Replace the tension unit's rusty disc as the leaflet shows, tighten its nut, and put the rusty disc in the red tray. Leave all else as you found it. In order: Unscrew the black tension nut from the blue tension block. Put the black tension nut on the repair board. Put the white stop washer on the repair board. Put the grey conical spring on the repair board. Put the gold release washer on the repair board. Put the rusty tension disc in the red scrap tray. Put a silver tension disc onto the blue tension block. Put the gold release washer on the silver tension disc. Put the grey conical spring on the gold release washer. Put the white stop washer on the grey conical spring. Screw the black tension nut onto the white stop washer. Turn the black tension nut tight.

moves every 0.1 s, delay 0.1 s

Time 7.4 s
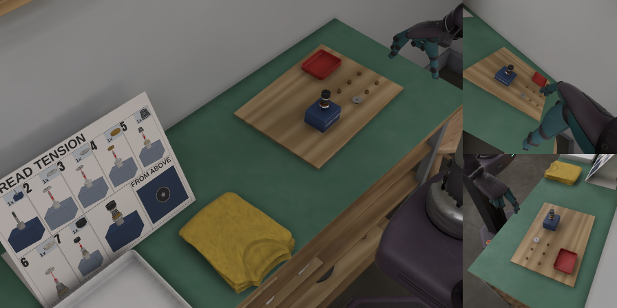C550 R613745530500600500428500570096t515488623i524605624m506606625r490540567l479539560e623636447

Re509481517
Re509482517
Re510482517
Re510483518
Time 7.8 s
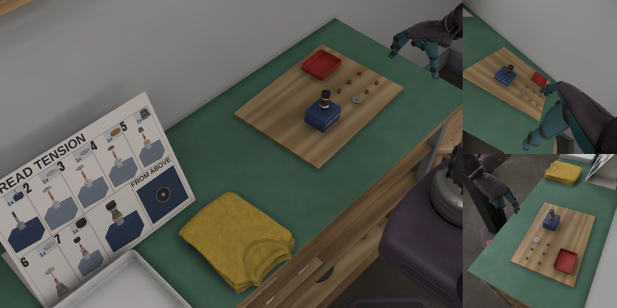C550 R613745530500600500428500570096t515488623i524605624m506606625r490540567l479539560e626630453

Re511483518
R500499499e512484518
Re511486516
Re510489513
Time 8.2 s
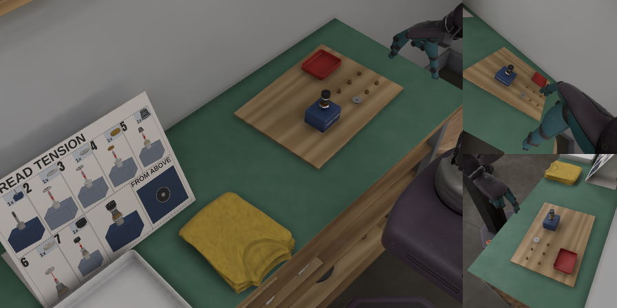C550 R613745530500600500428500570096t515488623i524605624m506606625r490540567l479539560e630624459

Re508491510
R500498499e506493508
Re504495506
hold
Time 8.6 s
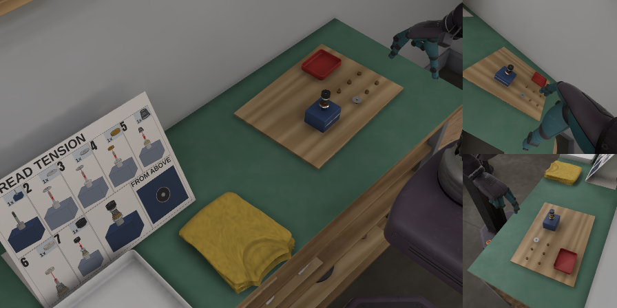C550 R613745530500600500428500570096t515488623i524605624m506606625r490540567l479539560e633621463

hold
hold
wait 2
R499499499 B500499500
R498499498 B500497500
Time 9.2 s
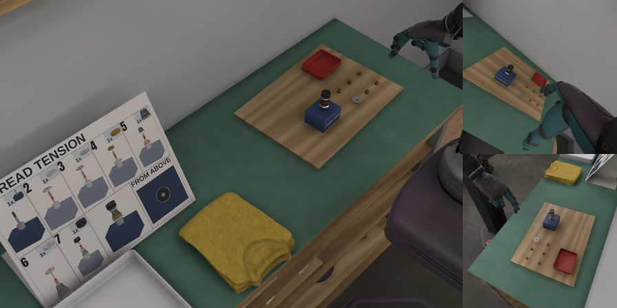C550 R613744530500600500428500570096t515488623i524605624m506606625r490540567l479539560e633620464

R496499497 B499496500
R496500496 B499495500
R494499494 B499494500
R493500493 B499493500
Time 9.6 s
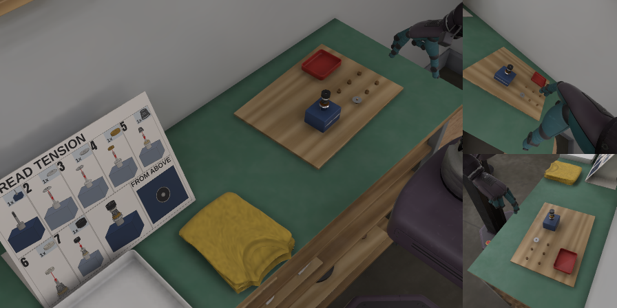C550 R613744530500600500428500570096t515488623i524605624m506606625r490540567l479539560e634620464

R492499493 B498492500
R491499492 B498491500
R490499491 B498489500
R488500490 B498488500
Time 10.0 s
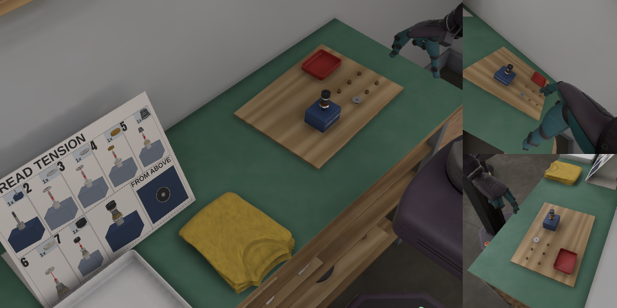C550 R614744530500600500428500570096t515488623i524605624m506606625r490540567l479539560e637619465

R487500490 B498488500
R487499489 B498487500
R486499488 B498486500
R485499488 B498486500
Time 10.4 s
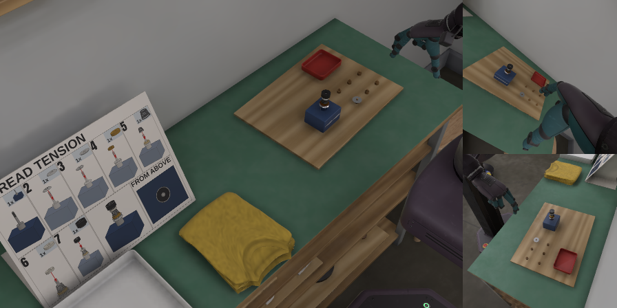C550 R614744531500600500428500570096t515488623i524605624m506606625r490540567l479539560e640618467

R485500488 B498485500
R484500487 B498484500
R484500487 B497484500
R483499487 B497484500
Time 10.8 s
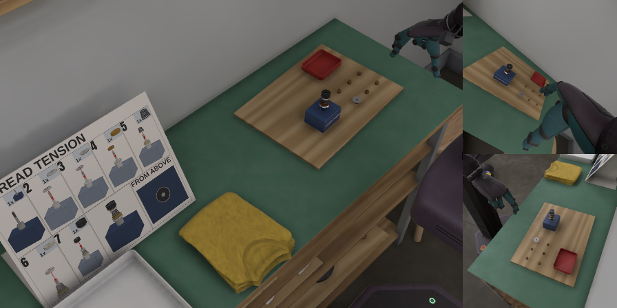C550 R614745531500600500428500570096t515488623i524605624m506606625r490540567l479539560e645617470

R483499486 B497484500
R483499486 B497484500
R483500486 B497484500
R483500486 B498483500
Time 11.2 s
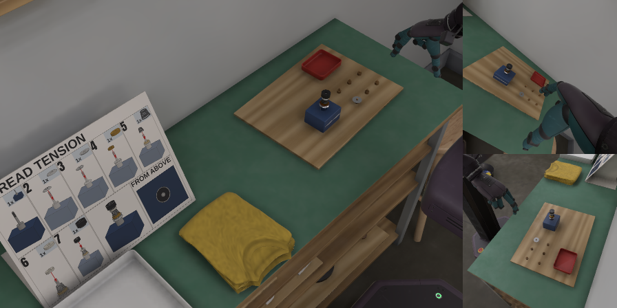C550 R614744531500600500428500570096t515488623i524605624m506606625r490540567l479539560e650616473

R483500486 B498484500
R483500486 B497484500
R483499486 B497484500
R484499486 B498485500
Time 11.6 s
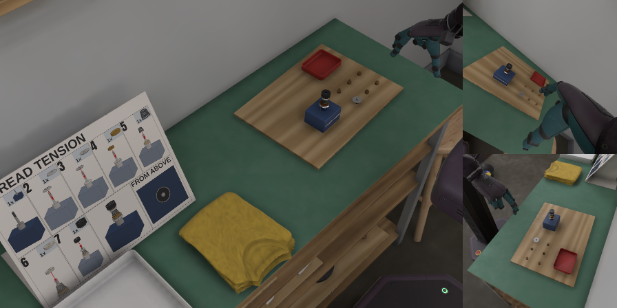C550 R614744531500600500428500570096t515488623i524605624m506606625r490540567l479539560e655616476

R485500488 B498486500
R485500488 B498486500
R486500488 B498487500
R487499489 B498488500
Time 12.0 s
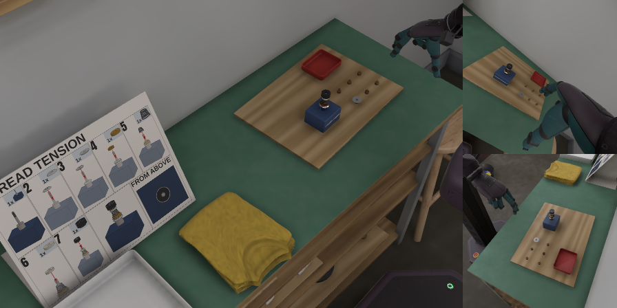C550 R614744531500600500428500570096t515488623i524605624m506606625r490540567l479539560e657615479

R487500490 B498488500
R488500490 B498489500
R490500492 B498490500
R491499492 B499491500
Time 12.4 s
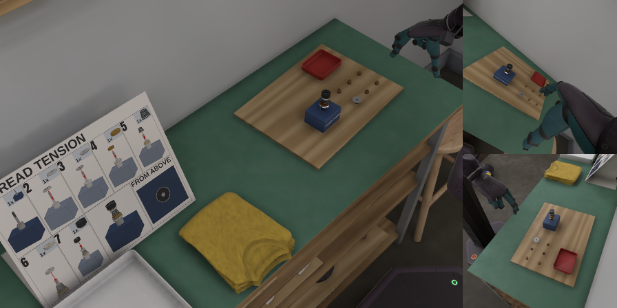C550 R614745531500600500428500570096t515488623i524605624m506606625r490540567l479539560e657614481

R492499493 B499493500
R493499494 B499494500
R494500494 B499495500
R496500496 B499496500
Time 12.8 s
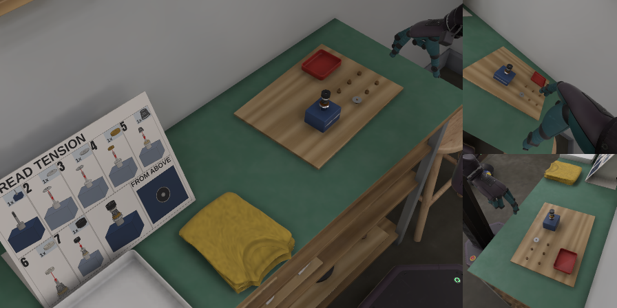C550 R614744531500600500428500570096t515488623i524605624m506606625r490540567l479539560e656613482

R497500497 B499497500
hold
R499499498
hold
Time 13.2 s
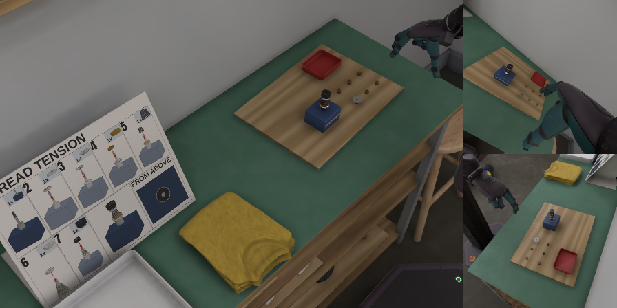C550 R614744531500600500428500570096t515488623i524605624m506606625r490540567l479539560e656613483

hold
hold
hold
R500500499500506500500t500510501i500486501m500489500
R499500499500511500500t500512501i500485501m500488500
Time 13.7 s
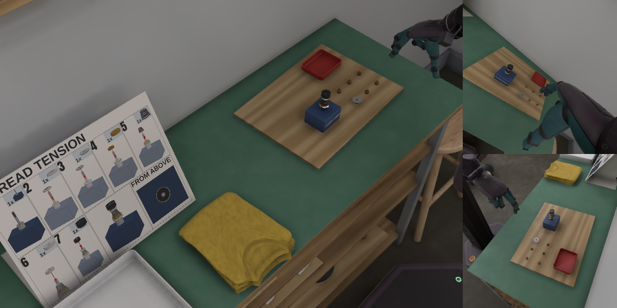C550 R613744530500600500428500570096t515488623i524605624m506606625r490540567l479539560e656613482

R498499499500516500500t500514501i500488500m500488500
R498499500500517500500t500512500i500489500m500488500
R499499499500518500500t500512500i500488500m500488500
R499500499500518500500t500512500i500488500m500488500e467499485
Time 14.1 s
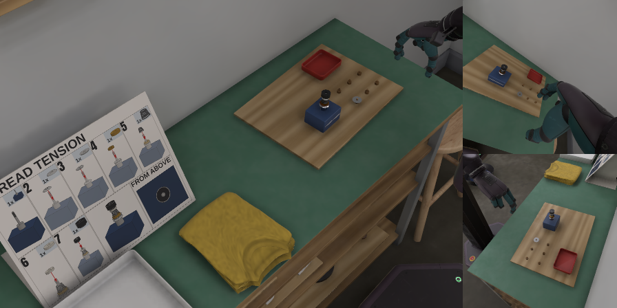C550 R613744530500600500439500580070t515504625i524588625m506591625r490540567l479539560e648612480

R499500499500517500500t500511500i500488500m500488500
R498500500501515500500t500510500i500495500m500488500
R498500500501514500500t500509500i500494500m500495500
R498499500501514500500t500503500m500495500
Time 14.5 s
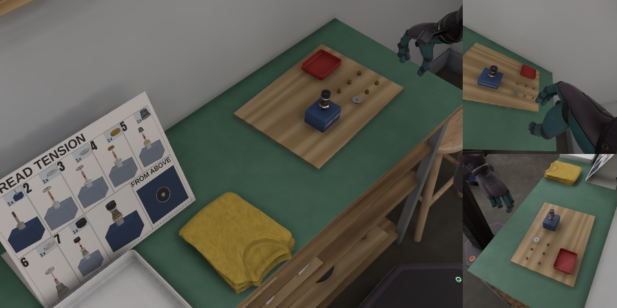C550 R612745530500600499456500590041t515518625i524573626m506574625r490540567l479539560e637612475

R498499500500514499500t500503500
R498499500500514499500t500503499i500498499m500497499r500500499
R497499500500513500500t500501500i500499500m500499500
R497499500501513500500t500501500i500501500
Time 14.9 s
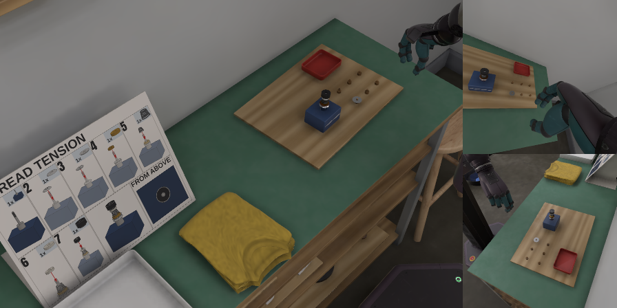C550 R611745530500600499471501596031t515523624i524569625m506570625r490540566l479539560e623614467

R496500500501518500500i500501500
R493501500500527499500
R490501501501535500500
R486501501501543500500
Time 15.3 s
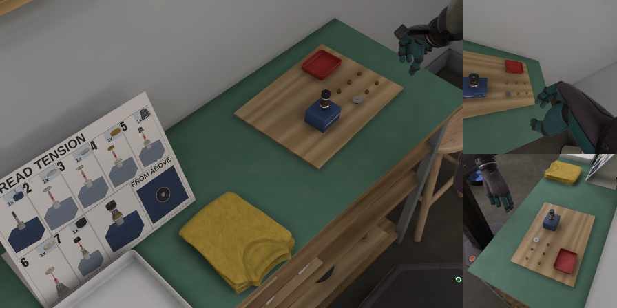C550 R610745530500600499491501600031t515524624i524569625m506569625r490540566l479539560e610619457

R483502501501549500500
R480503501501554500500
R477504500500556499500
R476505500500556499500e493507539
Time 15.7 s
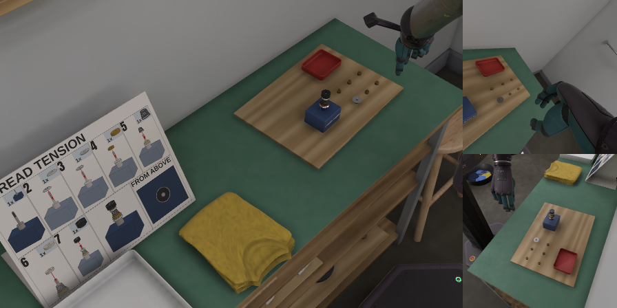C550 R604746530499600500543500590031t515524624i524569625m506569625r490540566l479539560e597627447

R475506500500556499500e499506556
R475506501500556500500e504507569
R475505501500557500500e510510578
R475505501500557501500e517514584
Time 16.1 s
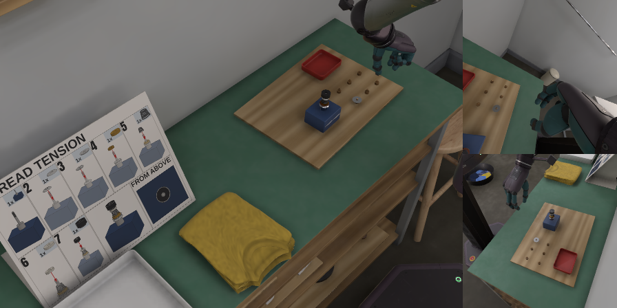C550 R595748531501600501589499546031t515524624i524569625m506569625r490540566l479539560e595630462

R475506501499557501500e525519587
R476506501499556501500e532525588
R476506501499556501500e538531586
R476506501499556502500e543535581
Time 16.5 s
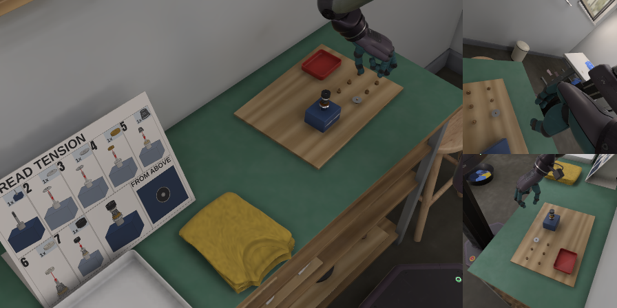C550 R587751530501600501599499484031t515524624i524569625m506569625r490540566l479539560e601635489

R476506502499557502500e547539574
R476507502500557502500e549542566
R475507502500557502500e551542557
R476507502500557502500e551540548
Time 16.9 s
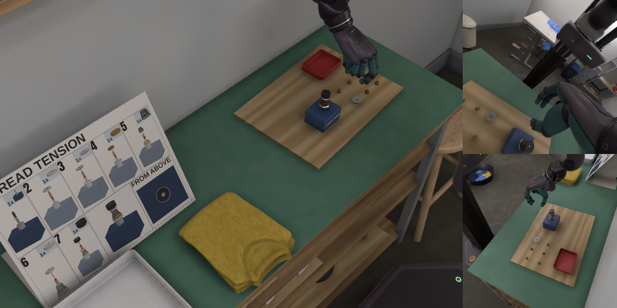C550 R578753531501600501569499428031t515524624i524569625m506569625r490540566l479539560e615647513

R476508502500558502500e550536539
R477509502500558502500e549531531
R477509501500558502500e548525524
R480509501500557502500e551521519
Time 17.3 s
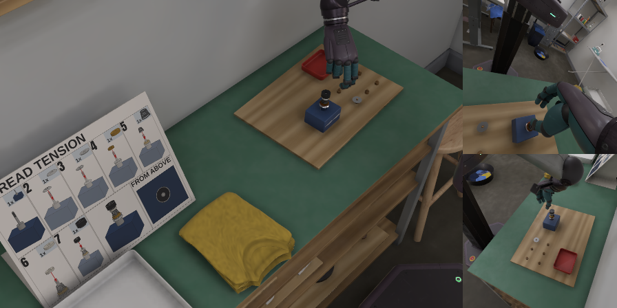C550 R570757531502600501512500401031t515524624i524569625m506569625r490540566l479539560e631659527

R483509501500557502500e554520516
R487508502500557502500e557520513
R489507502501557502500e557518509
R493506501501557502500e552511504
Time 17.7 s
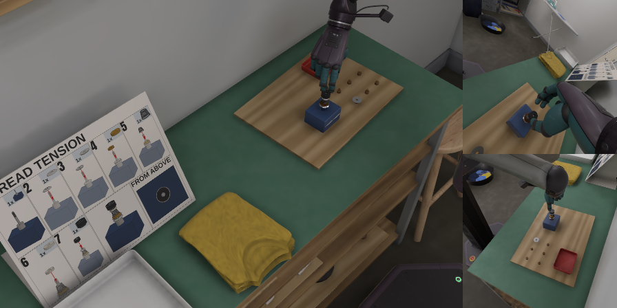C550 R564761531502600500450501414031t515524624i524569625m506569625r490540566l479539560e647666533

R495504501501556503500e542498498
R497501500501543503500e528493496
R498498500501525503500
hold
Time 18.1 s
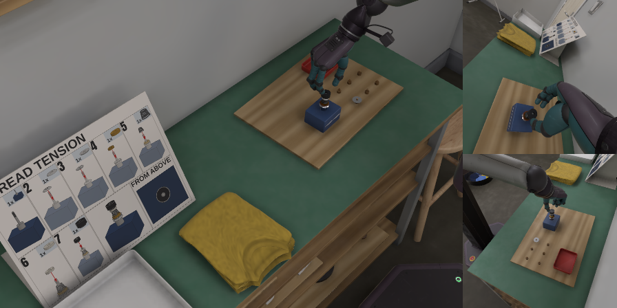C550 R563764531502600499409502458031t515524624i524569625m506569625r490540566l479539560e661668533

hold
hold
hold
R500501500
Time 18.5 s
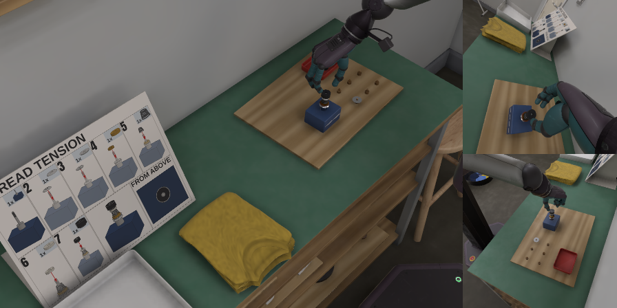C550 R562763532500600500406500467031t515524624i524569625m506569625r490540566l479539560e662667532

R500504500
R501508500
R501512500
R501514499
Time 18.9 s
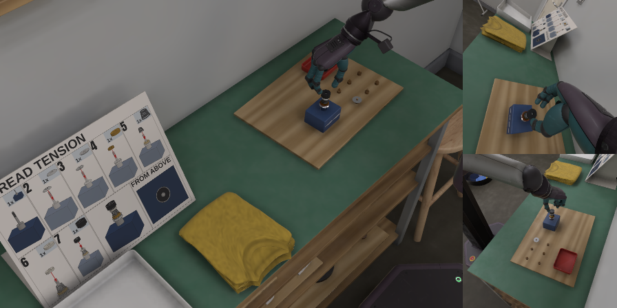C550 R562765532500600500406500467031t515524624i524569625m506569625r490540566l479539560e662668533

R501515499
R501513499
R500510499
R500506499
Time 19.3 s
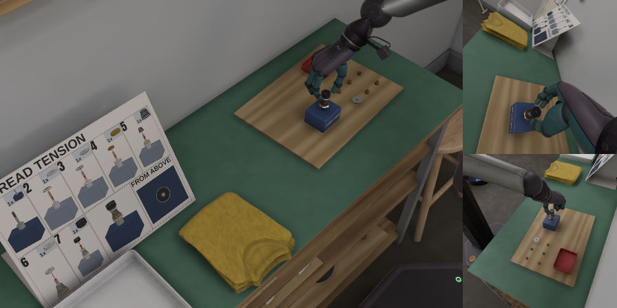C550 R562770532500600500406500467031t515524624i524569625m506569625r490540566l479539560e661671534

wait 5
R501499499
hold
hold
Rt500505500i500496500m500495500
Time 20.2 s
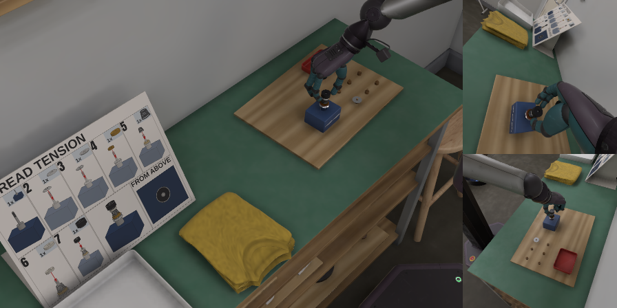C550 R562771532500600500406500467031t515524624i524569625m506569625r490540566l479539560e661672534

R500499499
Rt500505500i500496500m500495500
Rt500504500i500496500m500495500
R500499499500499500500t500499500i500496500m500495500
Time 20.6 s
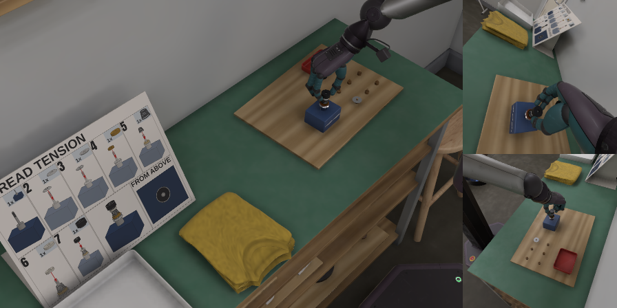C550 R562771532500600500406500467021t515528625i524565625m506564626r490540566l479539560e661672534

R500499499500498500500i500496500m500494500
R500499499500496500500t500502499i500501500m500499499
R501499500500493501500t501510498i499498499m500497498l500500499
R501499500500489501500t501517496i499494498m500494497r500500497l500500497
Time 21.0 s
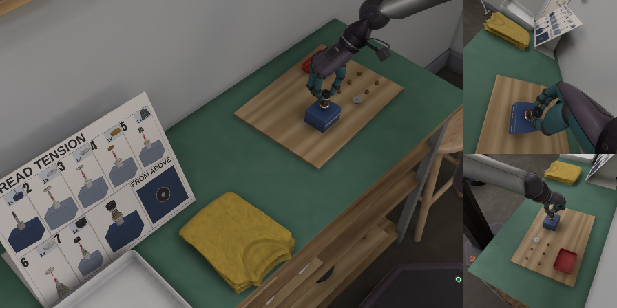C550 R562771532500600500407500464019t515528624i524563625m506560625r490540566l479539560e661672534

R501499499500484500500t501520494i499491497m500491496l501500497
R500499499500479500500r500500497
R500499499500475500500t501519494i498490497m499491496r500500497l501501497
R500499499500471500500t500514496i499493498m499493497
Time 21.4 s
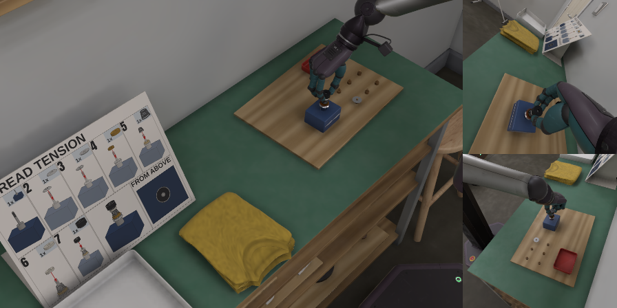C550 R562771532500600500415500447015t517531624i524562625m506559625r490540563l479539556e661678535

R500499498500467500500t498514496r500500497l500500498
R500499498500463500500t497516495i499491497r500501497l500500498
R500499499500459500500t497515495l500500498
R500499499500450500500t497515495i498492498r500501498l500501498
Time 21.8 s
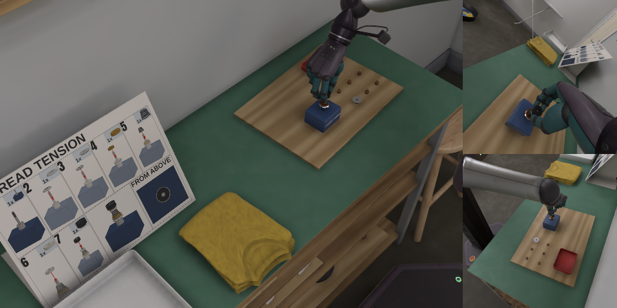C550 R562771532500600500441500419015t518531624i524562625m505559625r490540559l479540553e656686537

R500499499500442500500t497517495i498491498m501493497r500501498
R501499499500435499500t497519493i498490497m501492496l500501499
R501499499500433499500t497520493i498489496m500491496r499501499l500501499
R501499500500432499500r499501499
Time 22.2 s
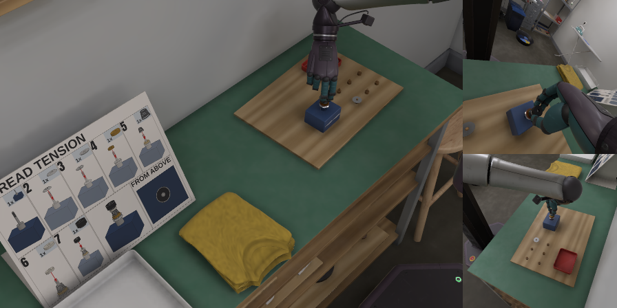C550 R562771532499600500504500400015t516531624i524562625m506560625r490541557l478541552e640691536

R500499500500432499500r500501499l500501499
R500499500501432499500
R500499500501431499500
R500499500501431499500e467474482
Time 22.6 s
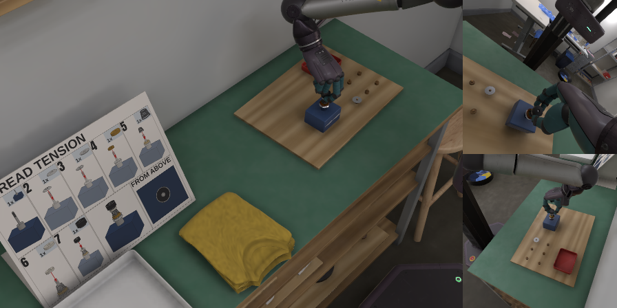C550 R562771532499600499573500431015t515532624i523562625m506560625r490542556l478542551e622690531

R500499500501431500500
R500499501501432500500
R500499501501432500500
R500499501501431500500
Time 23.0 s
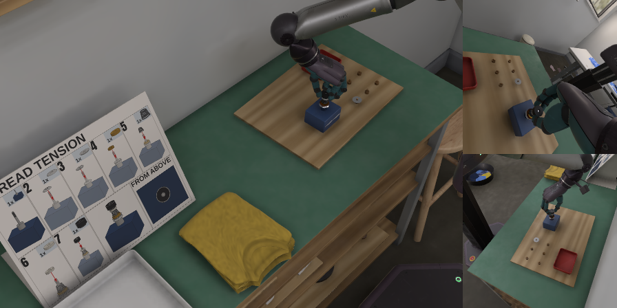C550 R562771531500600499600500503015t514532624i523562625m506561625r490542556l478542550e614682527

R500499501501431500500
R500499501501431500500t502519494i499490497m500488495r499501500
R500499500501431500500e524470503
R500499500501431501500
